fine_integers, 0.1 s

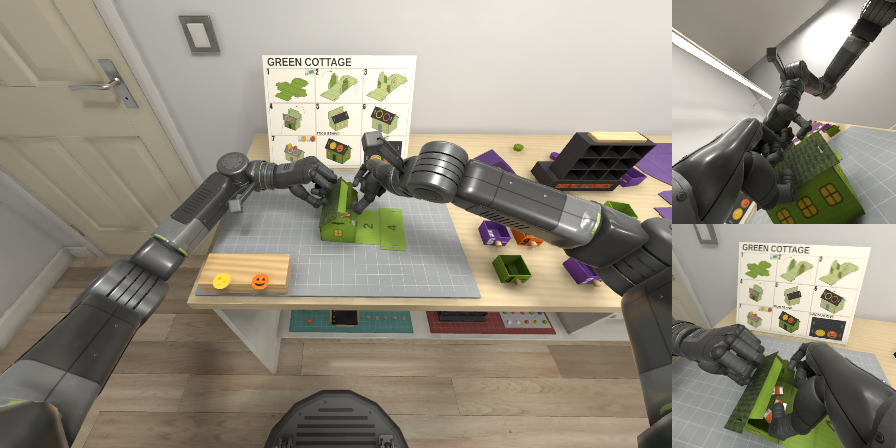R 523 -37 105, 5 56 -83, 99 -10 0, 33, tips 15 13 109, 15 80 111, 6 43 74, -10 40 66, -21 39 59. L 528 4 97, -8 -78 -62, 6 62 -78, 0, tips 16 -25 107, 20 -35 72, 6 -43 75, -10 -40 66, -21 -39 60. Base. Head 0 45. Camera 110 0 492, 65 0 -76, 0 -100 0
52345,-3690,10520,-19870,-17927,-6064,3323,1479,1350,10932,1536,8031,11053,572,4314,7388,-1005,4036,6613,-2104,3935,5932,52817,380,9661,-1386,-27866,13497,0,1644,-2492,10652,2011,-3549,7215,610,-4345,7465,-986,-4020,6610,-2149,-3888,5990,0,0,0,-7,7871

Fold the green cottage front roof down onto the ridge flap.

52316,-4317,10389,-19626,-18341,-5807,3137,1579,1550,10732,1536,7731,10753,571,4305,7387,-1014,4061,6616,-2141,3936,6001,52821,374,9663,-1387,-27866,13499,9,1650,-2468,10662,2014,-3548,7204,623,-4425,7440,-989,-4025,6541,-2114,-3895,6020,4,7,2,10,7865
